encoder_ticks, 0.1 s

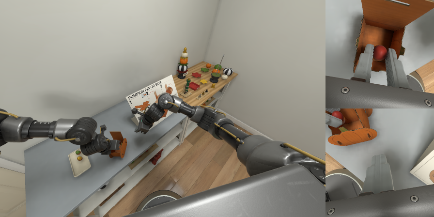R joints 55 12 -59 91 -72 -27 -111, 517 53 143, 13 57 -81, 97 -24 0, 0. L joints 85 31 -117 122 -59 -41 -20, 469 190 102, 39 -9 -92, -23 -97 0, 20. Torso joints 802. Base. Camera 128 -19 718, 67 -16 -73, -23 -97 0
2668,2184,1375,3085,1229,1741,781,0,3013,2405,720,3436,1381,1577,1823,20,802,0,0,2048

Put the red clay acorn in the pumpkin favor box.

2669,2184,1376,3086,1228,1740,783,0,2943,2439,717,3416,1513,1456,1681,11,801,0,0,2048
